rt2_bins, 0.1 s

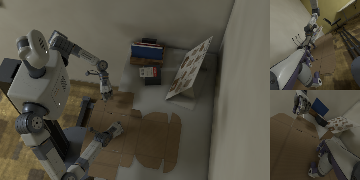R 369 34 4, 8 19 -98, 37 90 20, 25, tips 16 19 106, 17 75 107, 6 43 75, -10 40 66, -21 39 60. L 252 225 32, 15 -38 -91, -33 85 -41, 24, tips 17 -20 106, 16 -74 107, 6 -43 74, -10 -40 66, -21 -39 60. Camera 686 -720 1793, -13 51 -85, 98 20 -3

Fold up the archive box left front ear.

0 128 128 128 128 128 128 183 128 128 128 128 128 128 128 128 128 128 128 128 128 128 128 125 125 119 127 128 128 190 128 128 128 128 128 128 128 128 128 128 128 128 128 128 128
